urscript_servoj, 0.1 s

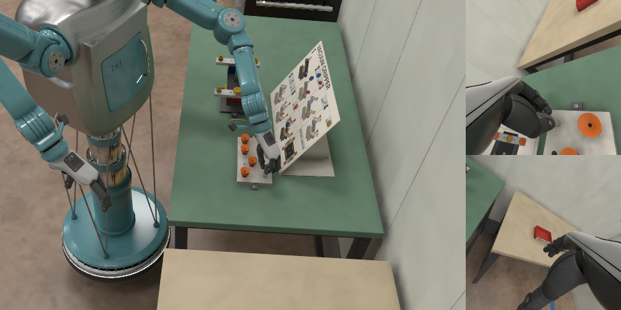R joints 10 143 -42 129 -30 5 157, 338 -455 1153, 0 0 -100, 100 0 0, 96, tips 15 -12 123, 21 106 124, 4 106 125. L joints 77 16 -106 60 -123 34 -135, 606 75 909, 0 0 -100, -93 37 0, 7, tips 16 -36 124, 21 -57 125, 4 -58 125. Torso joints 414. Base. Camera 973 -1061 2198, -27 63 -72, 88 47 8
servoj([0.1691, 2.4937, -0.7314, 2.2511, -0.5317, 0.0897, 2.7371]) # right
rq_move(0) # right
set_thumb([0.015, -0.012, 0.123]) # right
set_index([0.021, 0.106, 0.124]) # right
set_middle([0.004, 0.106, 0.125]) # right
servoj([1.3454, 0.2725, -1.8441, 1.0531, -2.1397, 0.5992, -2.3534]) # left
rq_move(237) # left
set_thumb([0.016, -0.036, 0.124]) # left
set_index([0.021, -0.057, 0.125]) # left
set_middle([0.004, -0.058, 0.125]) # left
set_torso([0.414])
set_base([0.000, 0.000, 0.0000])

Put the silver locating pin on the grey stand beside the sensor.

servoj([1.3574, 0.2812, -1.8422, 1.0737, -2.1399, 0.6120, -2.3472]) # left
rq_move(255) # left
set_thumb([0.017, -0.051, 0.118]) # left
set_index([0.020, -0.047, 0.121]) # left
set_middle([0.005, -0.052, 0.122]) # left
set_base([0.000, 0.000, -0.0001])
